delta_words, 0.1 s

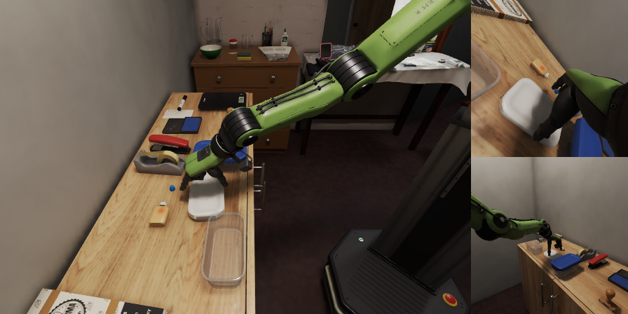R -101 477 458, -3 98 19, -99 -1 -12, 71, tips 15 -12 123, 15 105 124, 6 43 74, -10 40 66. Camera 1327, -2 64 77, 100 3 0

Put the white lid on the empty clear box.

R right 5 down 14 away 4 tipnear 2 cw 2 open 1t500499500i500500500m500500499r500500500
